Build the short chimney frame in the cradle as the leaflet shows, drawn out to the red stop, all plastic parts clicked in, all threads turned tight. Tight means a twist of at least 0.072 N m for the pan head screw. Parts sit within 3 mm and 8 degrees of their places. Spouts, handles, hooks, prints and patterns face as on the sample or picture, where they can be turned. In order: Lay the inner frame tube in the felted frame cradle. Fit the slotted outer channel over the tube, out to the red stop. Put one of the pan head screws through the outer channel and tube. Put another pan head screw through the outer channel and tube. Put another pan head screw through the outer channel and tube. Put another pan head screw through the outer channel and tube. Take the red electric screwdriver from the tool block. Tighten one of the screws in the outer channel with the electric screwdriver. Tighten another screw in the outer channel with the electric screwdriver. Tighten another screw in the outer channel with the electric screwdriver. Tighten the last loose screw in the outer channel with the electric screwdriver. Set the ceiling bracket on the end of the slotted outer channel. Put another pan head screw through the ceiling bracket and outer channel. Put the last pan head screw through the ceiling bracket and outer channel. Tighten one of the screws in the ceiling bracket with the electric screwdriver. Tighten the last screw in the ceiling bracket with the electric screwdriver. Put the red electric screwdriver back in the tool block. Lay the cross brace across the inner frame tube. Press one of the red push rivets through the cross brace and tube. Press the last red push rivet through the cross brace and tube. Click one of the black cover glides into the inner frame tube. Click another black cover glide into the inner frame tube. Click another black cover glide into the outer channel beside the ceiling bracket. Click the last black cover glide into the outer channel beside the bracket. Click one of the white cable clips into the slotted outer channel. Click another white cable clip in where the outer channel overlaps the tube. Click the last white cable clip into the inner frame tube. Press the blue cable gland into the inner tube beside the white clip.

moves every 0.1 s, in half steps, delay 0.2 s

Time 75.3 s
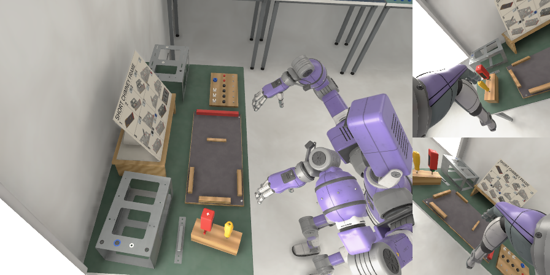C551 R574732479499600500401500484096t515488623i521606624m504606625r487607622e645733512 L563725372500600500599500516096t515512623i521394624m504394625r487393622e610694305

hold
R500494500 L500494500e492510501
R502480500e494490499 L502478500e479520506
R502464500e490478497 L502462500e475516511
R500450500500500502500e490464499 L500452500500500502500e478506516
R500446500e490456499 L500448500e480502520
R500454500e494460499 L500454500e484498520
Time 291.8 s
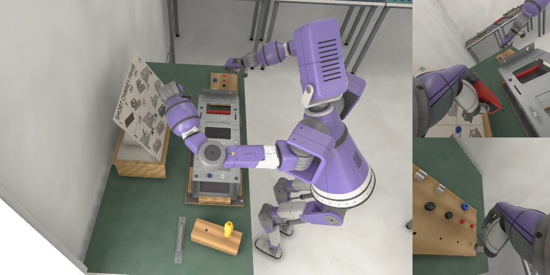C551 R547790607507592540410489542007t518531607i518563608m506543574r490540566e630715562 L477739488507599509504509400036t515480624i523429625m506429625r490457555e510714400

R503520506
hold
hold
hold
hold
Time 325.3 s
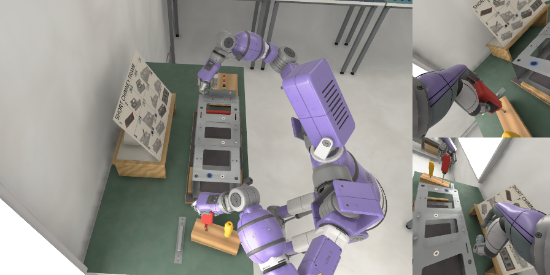C551 R508722491500600500431500428011t518529606i518565608m506543574r490540566e589701521 L507744362498600500594502467036t516480624i523429625m506430625r490457555e564708287

L500540500
L500538500
L500530500
L502520500
L502508500
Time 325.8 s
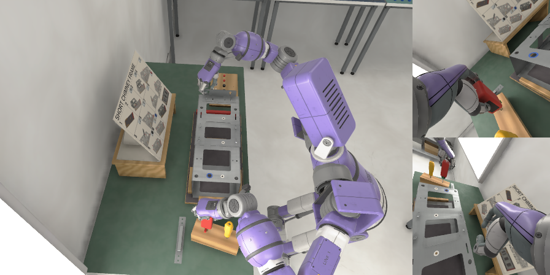C551 R508722491500600500431500428011t518529606i518565608m506543574r490540566e590701521 L507754362498600500594502467036t516480624i524429625m506430625r490457555e565712286

hold
hold
L500500500t502467490i499516496m499514495
Lt500488498i500505499m500505499
Lt500501500i500499500m500499500
Lt500501500
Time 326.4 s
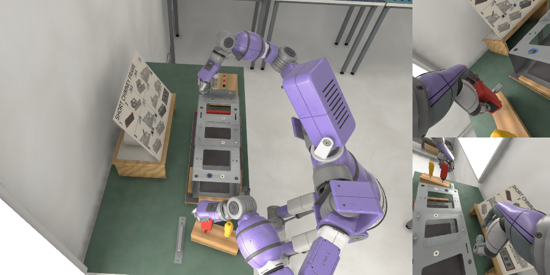C551 R508722491500600500431500428011t518529606i518565608m506543574r490540566e590701521 L507757362498600500594502467036t516480625i524429625m506430625r490457555e565712286

Lt500501500i499498500m500498500
Lt500501500i500498500m500498500
Lt500505499i500494500m500494500r500501502
Lt500509499i500490500m500490500r500501505
Lt499508500i500490500m500490500r500501506
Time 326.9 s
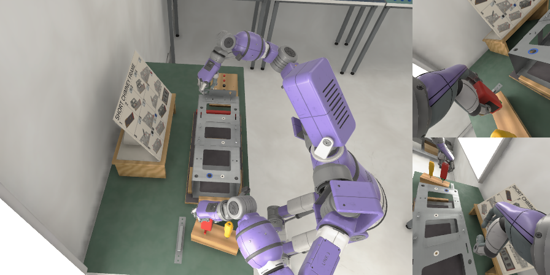C551 R508722491500600500431500428011t518529606i518565608m506543574r490540566e590701521 L507756362498600500594502467044t516484625i524425625m506425625r490457556e565712286

Li500495500r500501505
Lt499501500r500501505
Lr500501504
Lt500499500r500501503
Lr500501502
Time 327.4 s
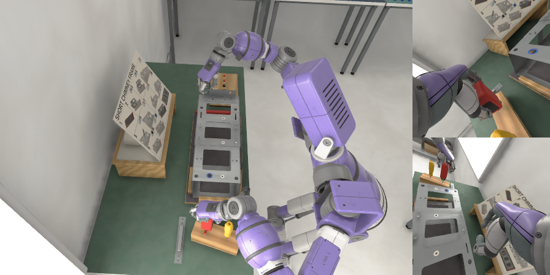C551 R508722491500600500431500428011t518529606i518565608m506543574r490540566e590701521 L507756362498600500594502467061t515491624i524416625m506416625r490459564e565712286

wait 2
Rt500499501i500501502m500500501
Rt500493509i499509511m499501512
Rt501479517i501524517m498513534
Rt500469516i503533514m499544547
Rt498469508i506529505m501558537
Rt498480501i506515499m502548517
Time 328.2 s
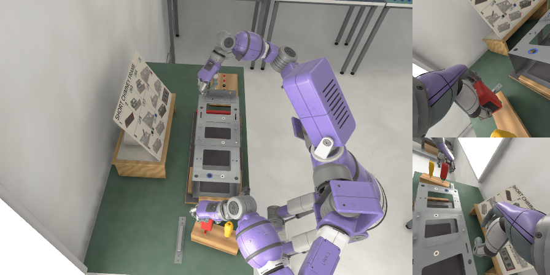C551 R508722491500600500431500428048t518509623i518590626m505556609r490540566e590701521 L507756362498600500594502467060t515491624i524416625m506416625r490460566e565712286

Rt497490498i504506498m502526502
hold
Rt499498499
hold
hold
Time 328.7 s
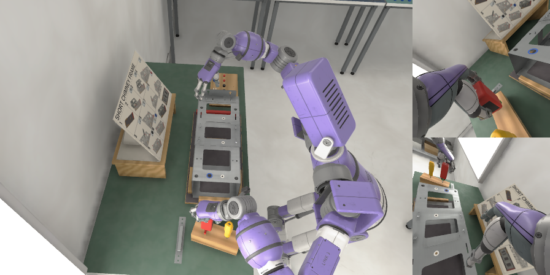C551 R508722491500600500431500428096t515489623i524602625m507606625r490540566e590701521 L507756362498600500594502467060t515491624i524416625m506416625r490460566e565712286

Ri500504499
hold
hold
hold
hold
hold
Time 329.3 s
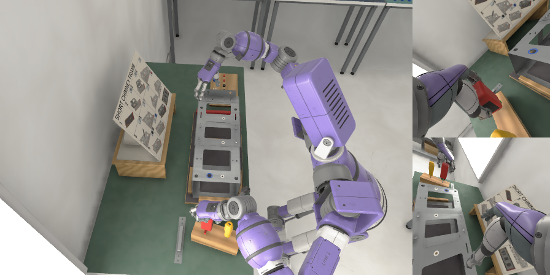C551 R508722491500600500431500428096t515488623i524606624m507606625r490540566e590701521 L507756362498600500594502467060t515491624i524416625m506416625r490460566e565712286

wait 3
R502498484500492500500t500511502i500492501m500495500 L500478500
R503498466498482502500t500516502i500487501m500490500 L500456500
R503518447498472502500t500516501i500486501m500488500 L500446500
R502542438498468500500t500512500i500488500m500488500 L500442500
R499554430498466500500t500511500i500488500m500488500 L498436500
R498558424498462500500t500513500i500489500m500488500 L500428500
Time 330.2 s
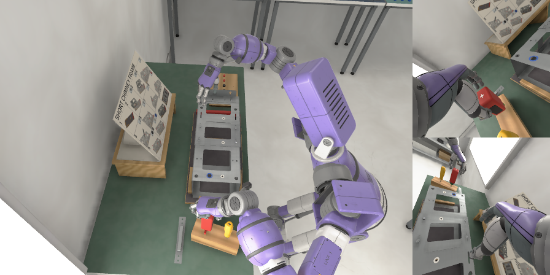C551 R508726481499600499445499416071t515505625i524590626m507594625r490540566e587701520 L507745362498600500594502467060t515491624i524416625m506416625r490460566e564708286

R496556422498462502500t500514500i500489500m500488500 L500422500e495462511
R494554418496464502500i500488500m500488500e458506480 L500420500e495458511
R492550418496466500500t500509500i500488500m500488500e449504475 L500434500
R490544425498470500500t500502500i500494500m500489500e449506473 L500456500
R492536441498476500500t500503500i500496500m500495500e459508476 L500480500
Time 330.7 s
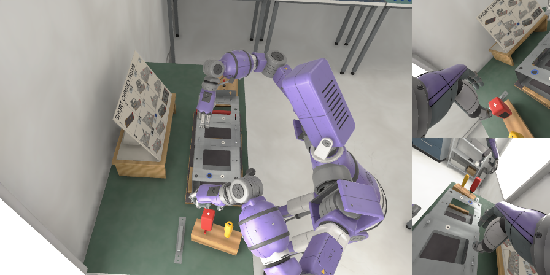C551 R507741459499600497478497403036t515522625i524571626m507574625r490540566e575704515 L507725362498600500594502467060t515491624i524416625m506416625r490460566e563700289

R494522458498484500500t500503499i500497499e472504483
R496510480498492500500t501515497i499491498m499495498r500500498
Rt500501500i500499500m500498500r500501500
Rt501509498i500496499m500494498r500500498
Rt499494501i501504501m500501501r500500501
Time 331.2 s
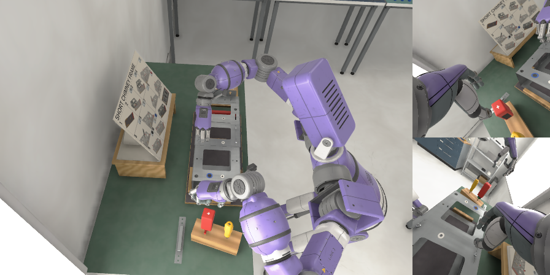C551 R505746449500600495491495400017t516532623i523563624m506566624r490540565e568705511 L507723362498600500594502467060t515491624i524416625m506416625r490460566e563698289

hold
Ri500504501
B501499503
B506496513
B512492527
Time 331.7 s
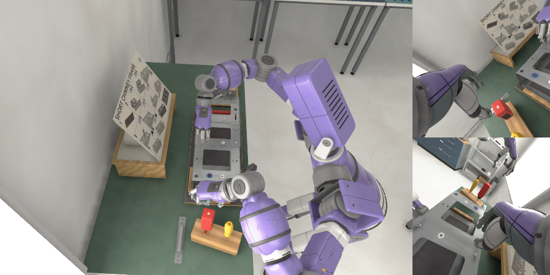C551 R505746449499600495491495400025t515527624i524567625m506567625r490540566e568705511 L507723362498600500595502467060t515491624i524416625m506416625r490460566e563698289

B518489541
B524486553
B529484563
B531482570
B532482571
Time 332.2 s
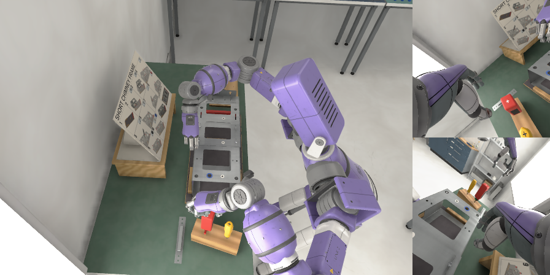C551 R488746434500600495508495400025t515526624i524567625m506567625r490540566e539705506 L505722349498600500599502484060t515491624i524416625m506416625r490460566e571698286

B533482573
B531483569
B528484563
B524486555
B519489544
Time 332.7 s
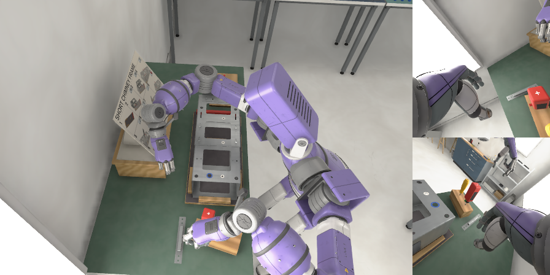C551 R465747405502600496534495406025t515526624i524567625m506567625r490540566e497705488 L504723327498600499599502510060t515491624i524416625m506416625r490460566e585698284

B513492530
B507496516
hold
hold
hold
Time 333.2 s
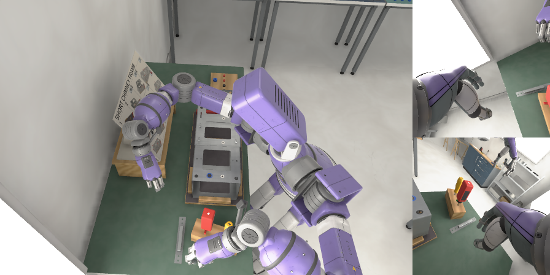C551 R459746393502600496543495410025t515526624i524567625m506567625r490540566e482705478 L505723319498600499598502520060t515491624i524416625m506416625r490460566e591698284

L498500500
hold
hold
R502500500
hold
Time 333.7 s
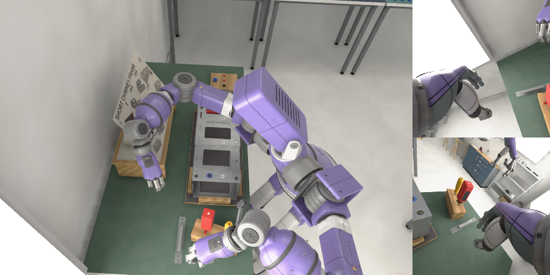C551 R460746393502600496543495410025t515526624i524567625m506567625r490540566e482705478 L506723319498600499598502520060t515491624i524416625m506416625r490460566e591698284

hold
R507516487500490500500
R513534473498480500500
R518552458498472498500
R521564452498466498500
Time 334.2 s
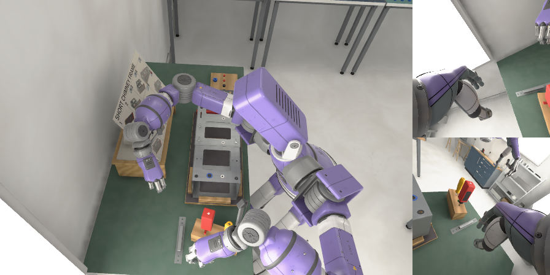C551 R461750390502600495550495413025t515526624i524567625m506567625r490540566e481707475 L506723319498600499598502520060t515491624i524416625m506416625r490460566e591698284

R525576449498464500500e479530436
R527582451498464500500e483532433
R527586451500464498500e487540427
R527586453500466498500e490546425
R529584453498466500500e496546426
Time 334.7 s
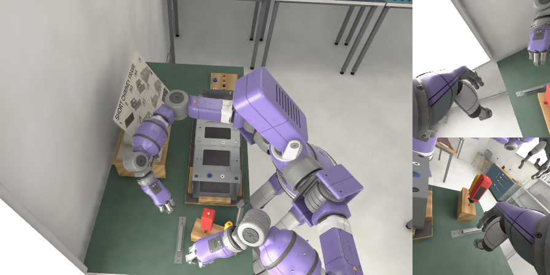C551 R468771376506600495575493435025t515526624i524567625m506567625r490540566e476716457 L506723319498600499598502520060t515491624i524416625m506416625r490460566e591698284

R528576455498464500500e502542421
R526562461500464498500e506534421
R525542465500464498500
R523516470498464500500
R519498474498466500500
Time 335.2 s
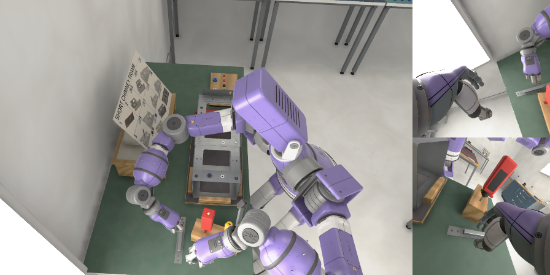C551 R476789365509600497593491464025t515526624i524567625m506567625r490540566e476727436 L506723319498600499598502520060t515491624i524416625m506416625r490460566e591698284

R516490480500466498500
R515494484500468498500
R509508489500478500500
R505522493502488500500
R502518498502494500500
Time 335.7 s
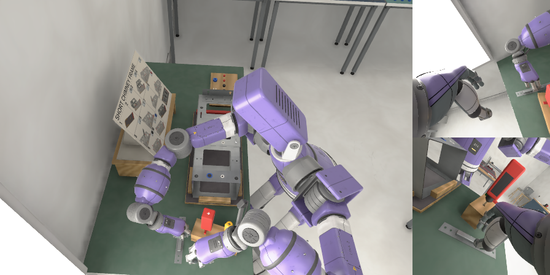C551 R480789360510599499599490493025t515526624i524567625m506567625r490540566e480728422 L506723319498600499598502520060t515491624i524416625m506416625r490460566e591698284

hold
hold
R500500500
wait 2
R500514500497500494500
R500528500497502490500
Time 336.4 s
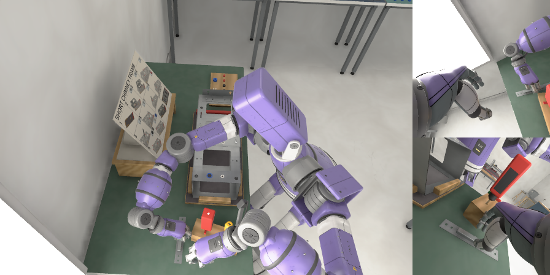C551 R480792359511599500599489495025t515526624i524567625m506567625r490540566e481729420 L506723319498600499598502520060t515491624i524416625m506416625r490460566e591698284

R502532500499502492500
R502528500
R502524500e507506487
R500518500m501501500
R498510500
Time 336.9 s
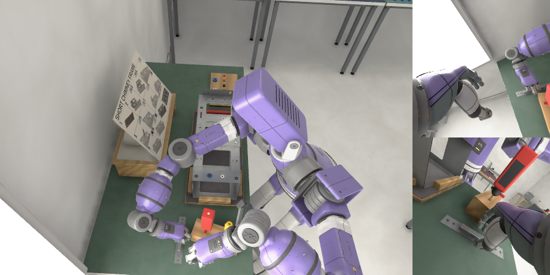C551 R481799359516599499599484494025t515526624i524567625m506567625r490540566e483734417 L506723319498600499598502520060t515491624i524416625m506416625r490460566e591698284

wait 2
Rt500499501
Rt500501501i500497500m500497500
R500504502500498500500t500503501i500495500m500495500
Rt500504500i500495500m500495500
R502504500t500505500i500495500m500495500
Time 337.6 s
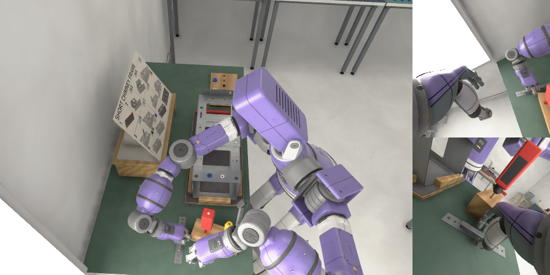C551 R480800359515599499599485495022t515528625i524565626m507565625r490540566e484734416 L506723319498600499598502520060t515491624i524416625m506416625r490460566e591698284

Rt500506500i500495500m500495500
Rt500505500i500494500m500495500
Rt500505500i500496500m500497500
Rt501505499i499497499m500497499
Rt501513495i499494497m499494497r500500498
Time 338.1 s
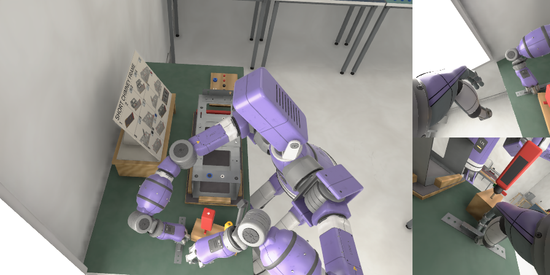C551 R480800359515599499599485495011t515533625i524559626m507560626r490540566e484734416 L506723319498600499598502520060t515491624i524416625m506416625r490460566e591698284

Rt502521492i498490496m499490495r500500497
Rt502522491i498489496m499490495
Rt503523491r500500497
Rr500500497
hold
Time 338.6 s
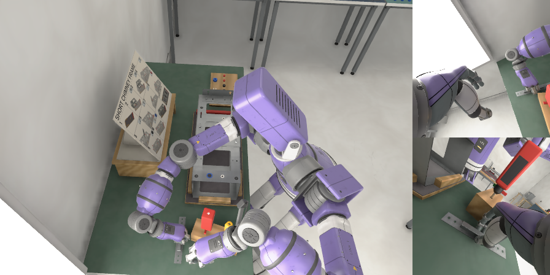C551 R480800359515599499599485495010t515534624i523558625m506558625r490540563e484734416 L506723319498600499598502520060t515491624i524416625m506416625r490460566e591698284

Rr500500497
hold
R502494502
R502484502r500501498
R500474500
R500468500
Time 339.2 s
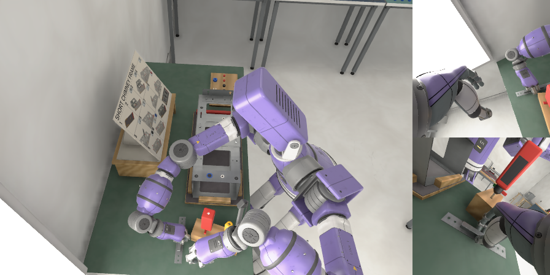C551 R481799359515599499599485495009t515534624i523558625m506558625r490540559e483734417 L506723319498600499598502520060t515491624i524416625m506416625r490460566e591698284

R500470500t502522492r500501499
R500474500
R500484500
Rr500501499
hold
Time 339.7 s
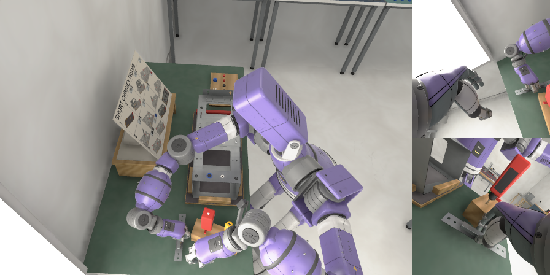C551 R481792359515599499599485495009t515535624i523558625m506558625r490542557e481730419 L506723319498600499598502520060t515491624i524416625m506416625r490460566e591698284

hold
hold
R498486500500508500500
R496474498500518500500
R490470497500526500500
R488474497500532500500e486480542
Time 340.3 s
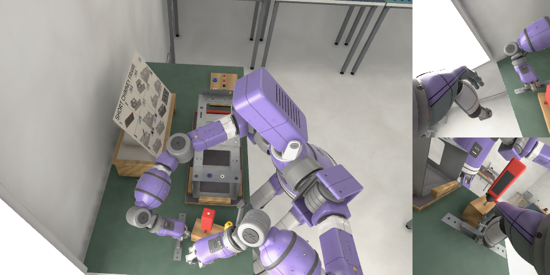C551 R480789359515599498598485489009t515535624i523558625m506558625r490543556e480729422 L506723319498600499598502520060t515491624i524416625m506416625r490460566e591698284

R488476497500536502500
R488474497502536502500
R483464496500536500500
R483452494500534500500
R481438492502534502500
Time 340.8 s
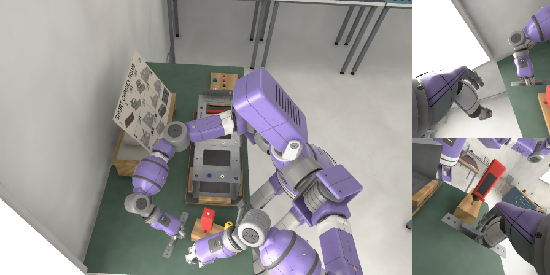C551 R476781358513599494589486457008t515535624i523558625m506558625r490543556e477724433 L506723319498600499598502520060t515491624i524416625m506416625r490460566e591698284

R479422490502536502500e493452535
R479412490500532502500e495446527
R479402490500530502500e498442524
R481406490500526500500
R483412492502522500500
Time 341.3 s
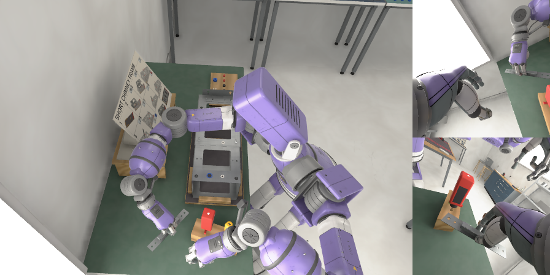C551 R471759355509599492572488431008t515535624i523558625m506558625r490543556e475712441 L506723319498600499598502520060t515491624i524416625m506416625r490460566e591698284

R487434493502516500500
R491454495500512500500
R496478498
hold
hold
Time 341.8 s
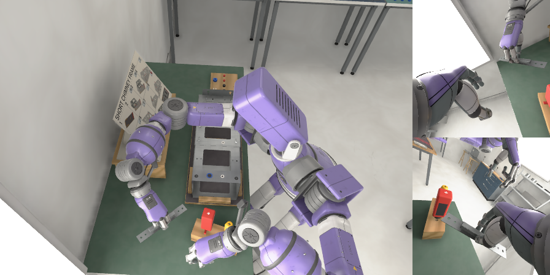C551 R468744354508599491561488422008t515535624i523558625m506558625r490543556e475705442 L506723319498600499598502520060t515491624i524416625m506416625r490460566e591698284

hold
B497500497
B489499487
R502498500500500502500 B477497473
R504496504 B465496460
B455496448
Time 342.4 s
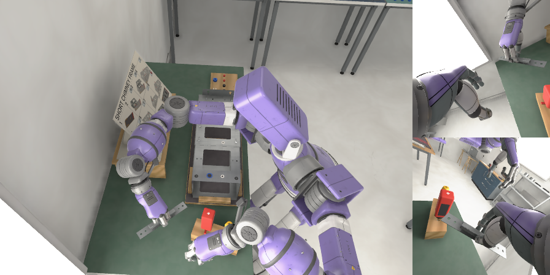C551 R469744361507599491558489419008t515535624i523558625m506558625r490543556e481704449 L505723324499600500599502516060t515491624i524416625m506416625r490460566e590698287

B447496438
B442496431
B439496429
B438496428
B440496429
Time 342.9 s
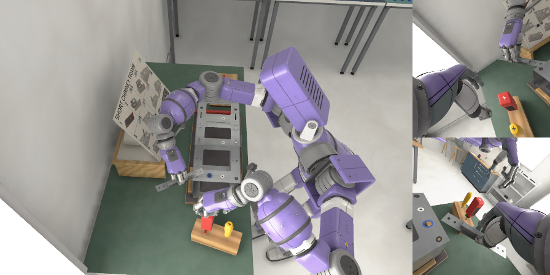C551 R486744406504599490538489408008t515535624i523558625m506558625r490543556e518704488 L513723362498600500600502492060t515491624i524416625m506416625r490460566e586698306

B445496435
B452496443
B460496453
B470497464
B482498478
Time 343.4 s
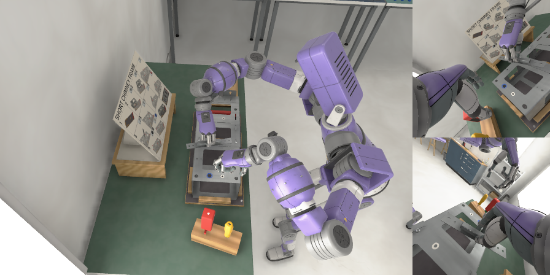C551 R515744447501599489514489402008t515535624i523558625m506558625r490543556e563704518 L531722398498600500595502468060t515491624i524416625m506416625r490460566e586698324

hold
hold
hold
hold
hold
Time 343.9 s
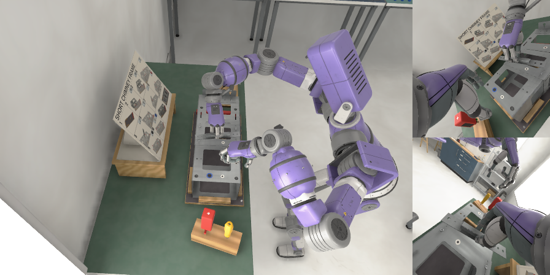C551 R518744450501599489511489401008t515535624i523558625m506558625r490543556e571704521 L532723401498600500594502466060t515491624i524416625m506416625r490460566e587698327

hold
hold
hold
hold
R502500498
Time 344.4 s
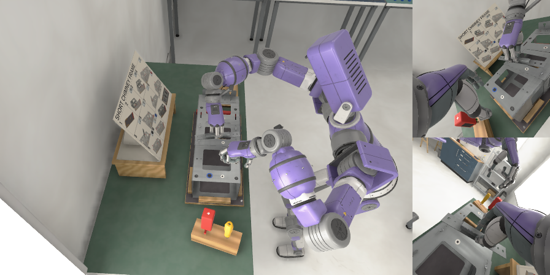C551 R518744450501599489511489401008t515535624i523558625m506558625r490543556e571704521 L532723401498600500594502466060t515491624i524416625m506416625r490460566e587698327

R500508482500504500500
R500518462502508500500
R500526444504514500500
R501528432504518500500
R501526432504516500500e484496465
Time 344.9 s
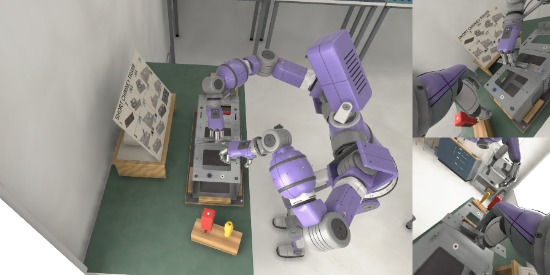C551 R518747443501600491505490401008t515535624i523558625m506558625r490543556e569705518 L532723401498600500594502466060t515491624i524416625m506416625r490460566e587698327

R500526438502514500500e487496467
R500526462e490500477
R500524484500504500500
R501514494
hold
